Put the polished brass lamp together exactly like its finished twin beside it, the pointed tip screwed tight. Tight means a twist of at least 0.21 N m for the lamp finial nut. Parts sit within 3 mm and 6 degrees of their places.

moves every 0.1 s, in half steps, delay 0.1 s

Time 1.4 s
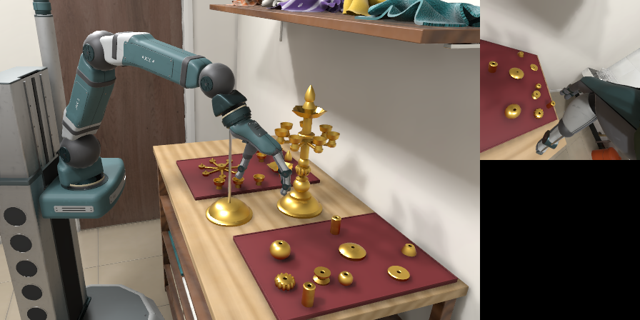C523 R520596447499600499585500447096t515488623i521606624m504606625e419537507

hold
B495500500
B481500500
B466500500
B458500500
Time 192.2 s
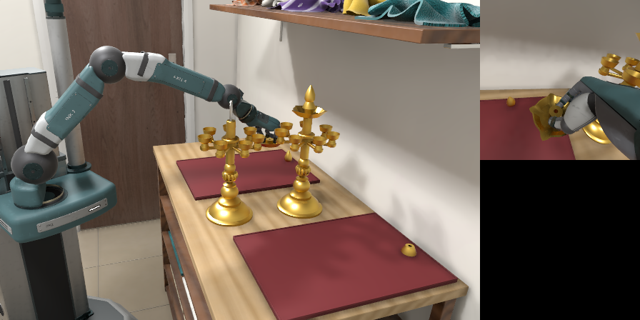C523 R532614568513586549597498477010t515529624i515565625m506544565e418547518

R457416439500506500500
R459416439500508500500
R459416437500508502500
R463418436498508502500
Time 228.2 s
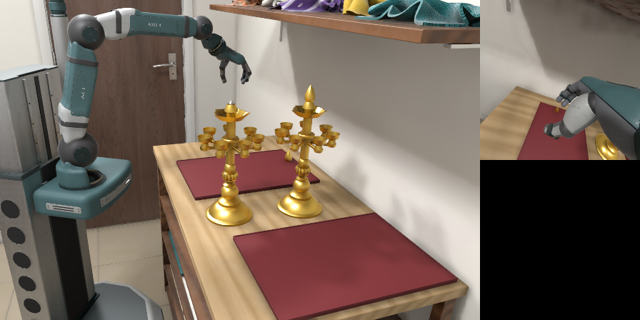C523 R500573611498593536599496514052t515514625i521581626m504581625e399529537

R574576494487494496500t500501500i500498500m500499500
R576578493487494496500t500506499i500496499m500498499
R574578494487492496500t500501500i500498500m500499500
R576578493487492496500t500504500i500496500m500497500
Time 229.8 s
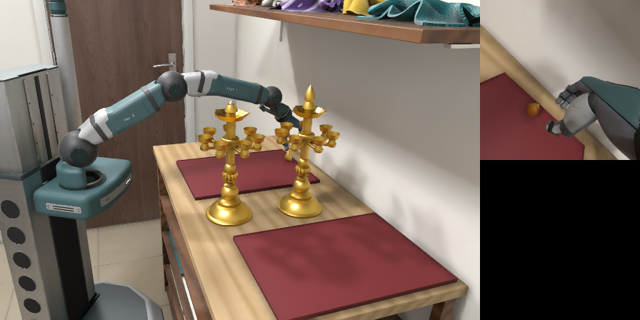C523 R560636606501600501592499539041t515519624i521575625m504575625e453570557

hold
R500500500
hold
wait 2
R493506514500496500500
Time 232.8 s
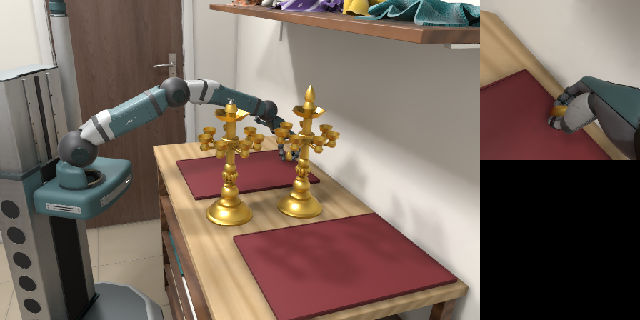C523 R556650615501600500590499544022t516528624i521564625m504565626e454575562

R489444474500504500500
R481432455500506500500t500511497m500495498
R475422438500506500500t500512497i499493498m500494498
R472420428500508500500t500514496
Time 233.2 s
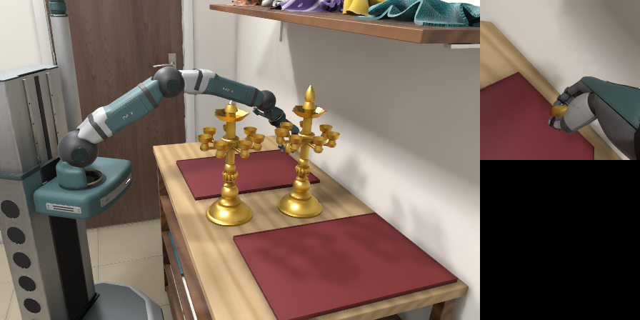C523 R553637608501600501591499541021t516529624i521564625m504565626e450567558

R470420422500510502500i499492498
R470422420500510502500
R470424418498510500500m501493497
R470424418498510500500
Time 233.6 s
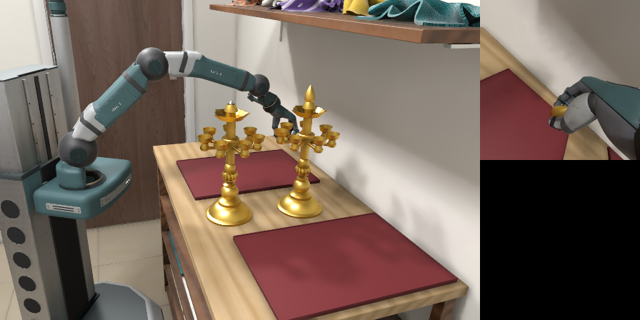C523 R547621592501600501594499535021t515529624i521564625m504565626e441551549

R470422418500512502500
R470424418500512502500
R470424418498512500500
R469424416498512500500
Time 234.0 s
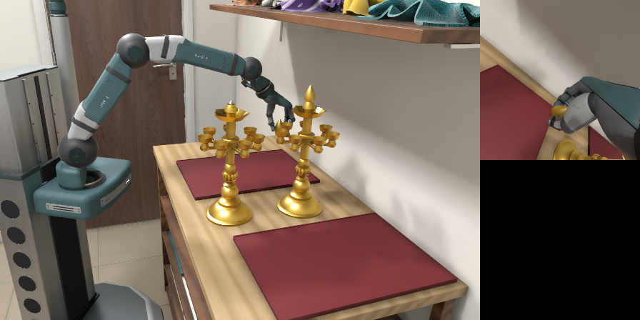C523 R540605575501600501596499527021t515529624i521564625m504565625e430541541

R469424416498512500500
R471426416500514502500
R473426416500514502500
R473428414500514500500
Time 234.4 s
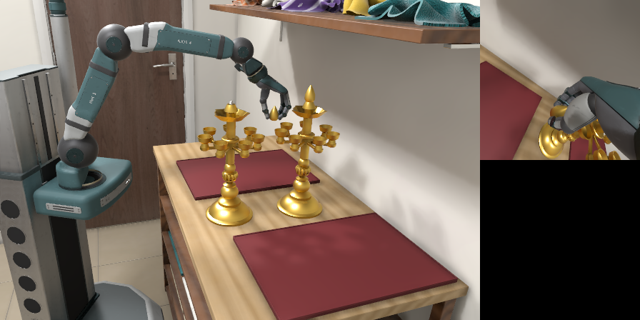C523 R534589558501600501599499517021t515529624i521564625m504565625e419535534

R474430409498516500500
R476432407498516500500
R478434407500518500500
R477436405500518500500
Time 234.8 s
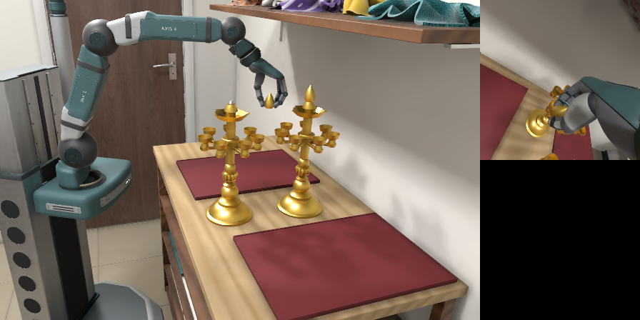C523 R528574540501600500600499506021t515529624i521564625m504565625e411531530

R478440407498518502500
R481446414498516502500
R485458434500512500500
R489470455500508500500
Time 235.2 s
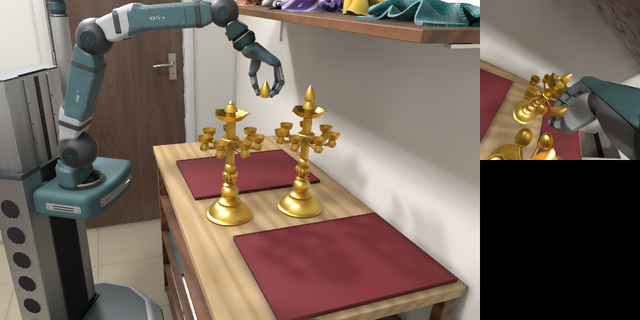C523 R524562522501600500600499493021t515529624i521564625m504565625e408530527

R495486474500504500500
R500496488500502500500
hold
hold
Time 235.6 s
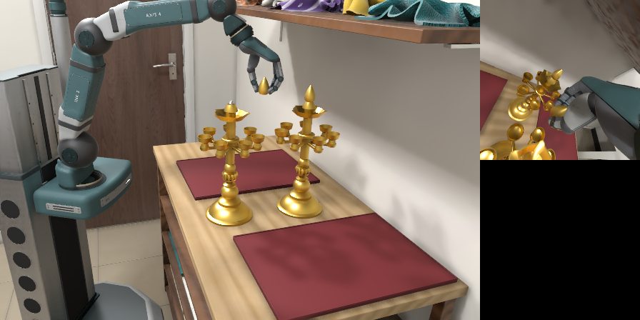C523 R523560518501600500599499490021t515529624i521564625m504565625e407530526

hold
hold
R500498500
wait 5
R500502500
hold
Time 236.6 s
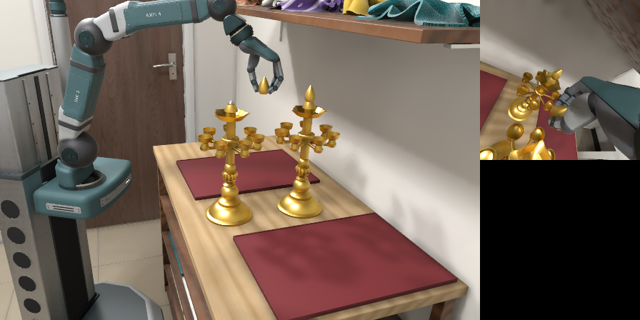C523 R523560518501600500599499490021t515529624i521564625m504565625e408530526

Rt499514496
hold
hold
R483498495
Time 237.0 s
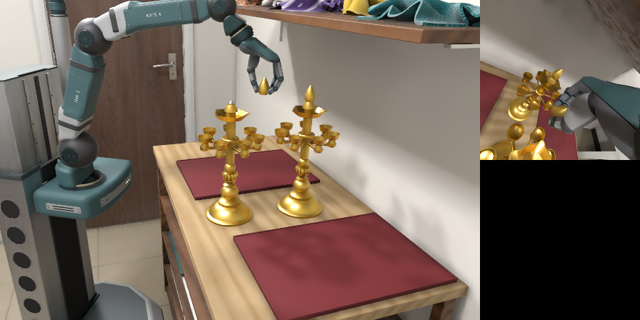C523 R523560518501600500599499490021t515529624i521564625m504565625e407530526

R466500492500502500500
R442500487500504500500
R429502483500506500500
R427500482500506500500
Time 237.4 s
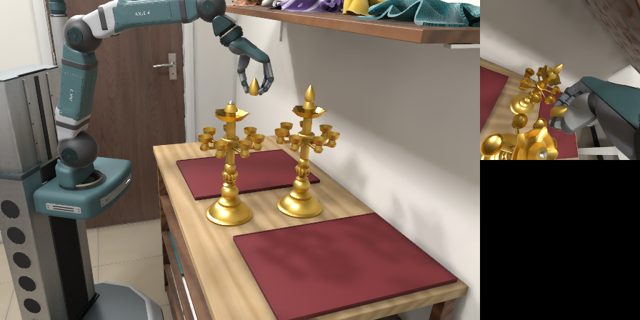C523 R514560516501600500599499488021t514529624i521564625m504565625e400529526

R433500483500506500500
R453506487
R470510492500502502500
R487514496
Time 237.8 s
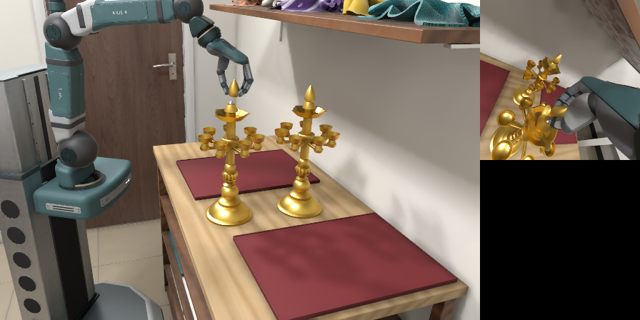C523 R502561513502600500599498484021t514529624i521564625m504565625e387527528

R497516496
R500518498
R500516500500500500500t500510497i500494498m500495498
R500508500t500503499i500498499m500498499
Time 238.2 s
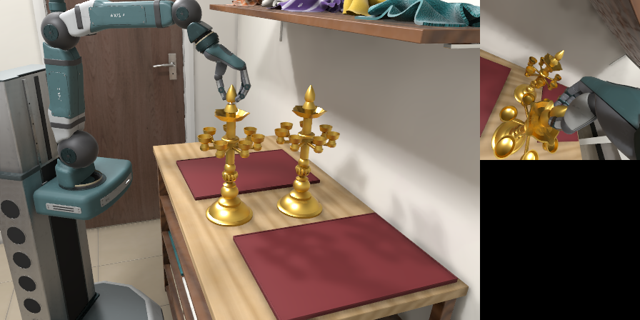C523 R501565513501600500599499484021t514529624i521564625m504565625e385527528

Rt500499500i500501500m500501500
Rt500497500i500503500m500503500
Rt500496500i500505500m500505500
Rt500491500i500510500m500509500
Rt500493500m500507500
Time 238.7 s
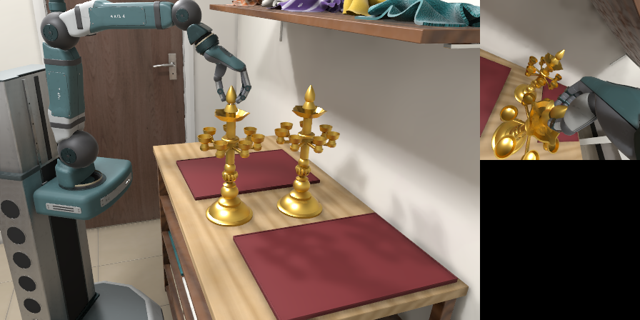C523 R501566513501600500599499484028t514525624i521567625m504569625e385527528

Rt501496500i500505500m500504500
Ri500501500
hold
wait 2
R501500504485476509500t500503500i500499500m500499500
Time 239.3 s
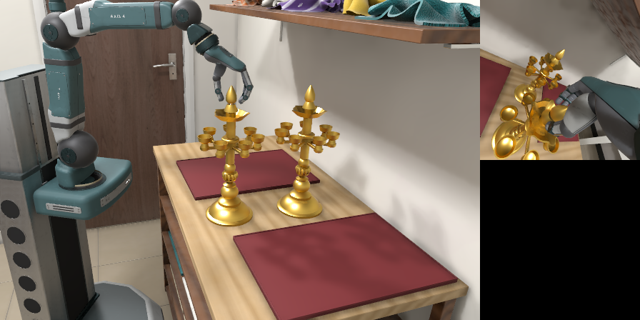C523 R501566513501600500599499484041t515519624i521575625m504575625e385527528

R503500506469450518500t500508499i500496499m500497499
R504502509458428525500t500503500i500499500m500499500
R502500510454414527500t500498500
R498500511452406528500t500496501
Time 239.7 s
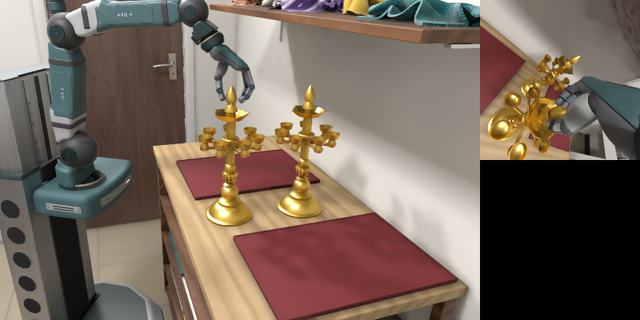C523 R501566513493598480598510515034t515524624i521573625m504573625e390527527

R496502509456402527500
R493502507458402527500
R493502504463400528500
R494502501467398527500
